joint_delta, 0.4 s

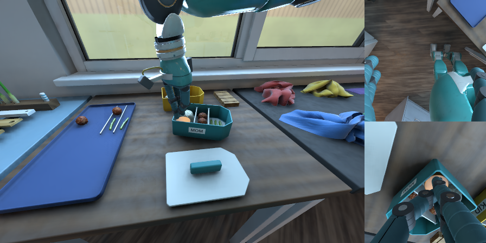R joints 66 69 -65 120 77 -92 74, 374 -275 86, -4 -17 -98, 99 -16 -1, 0, tips 0 17 141, 12 18 157, -12 19 157. L joints 126 88 -73 121 -50 104 -24, 298 239 425, 0 0 -100, 0 -100 0, 126, tips 0 75 145, 12 -74 147, -12 -74 147. Torso joints 477. Base. Head -46 36. Camera 169 -63 266, 57 -58 -58, -72 -70 0

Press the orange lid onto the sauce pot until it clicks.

R484490489491476515490500t500521481i500496499m500496500 B500500500
